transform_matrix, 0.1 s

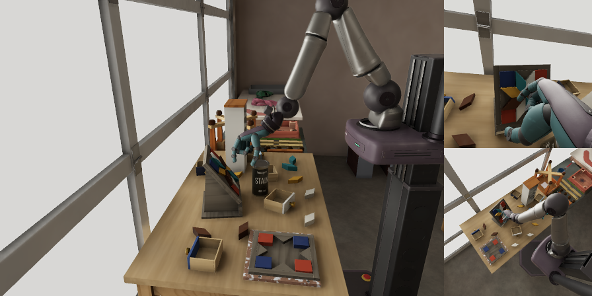R 536 78 202, 21 40 -89, 89 -45 1, 36, tips 15 12 124, 15 82 125, 6 44 74, -10 40 66, -21 39 60. Base. Camera 547 1082 628, 6 -93 -35, -100 -5 -4
matrix: 0.399 0.892 0.214 0.536 0.798 -0.453 0.397 0.078 0.451 0.012 -0.893 0.202; gripper: 0.036; thumb: 0.015 0.012 0.124; index: 0.015 0.082 0.125; middle: 0.006 0.044 0.074; ring: -0.010 0.040 0.066; little: -0.021 0.039 0.060
base: 0.000 0.000 0.000

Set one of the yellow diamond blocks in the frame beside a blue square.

matrix: 0.411 0.900 0.146 0.549 0.853 -0.436 0.288 0.007 0.323 0.006 -0.946 0.199; gripper: 0.037; thumb: 0.015 0.011 0.124
